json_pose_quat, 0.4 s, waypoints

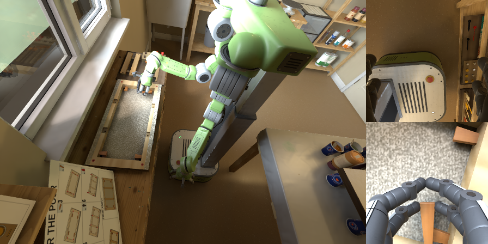R 479 -115 822, 35 11 -93, 30 -95 1, 0, tips 18 -8 146, 18 5 146, -18 17 146, -18 -17 146. L 148 349 572, 0 0 -100, 99 -11 0, 126, tips 18 74 147, 18 -74 147, -18 -74 147, -18 74 147. Base. Camera 276 654 1636, -9 -57 -82, -99 -5 14
{"right": {"position": [0.479, -0.115, 0.822], "rotation": [0.026, -0.970, -0.152, -0.186], "gripper": 0.000, "thumb": [0.018, -0.008, 0.146], "index": [0.018, 0.005, 0.146], "middle": [-0.018, 0.017, 0.146], "ring": [-0.018, -0.017, 0.146]}, "left": {"position": [0.148, 0.349, 0.572], "rotation": [0.001, -0.746, -0.666, 0.000], "gripper": 0.126, "thumb": [0.018, 0.074, 0.147], "index": [0.018, -0.074, 0.147], "middle": [-0.018, -0.074, 0.147], "ring": [-0.018, 0.074, 0.147]}, "base": [0.000, 0.000, 0.000]}

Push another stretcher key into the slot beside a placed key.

{"right": {"position": [0.480, -0.115, 0.819], "rotation": [0.028, -0.970, -0.151, -0.187], "thumb": [0.018, -0.006, 0.145], "index": [0.018, 0.002, 0.144], "middle": [-0.018, 0.012, 0.145], "ring": [-0.018, -0.012, 0.144]}, "left": {"rotation": [0.000, -0.746, -0.666, 0.000]}}
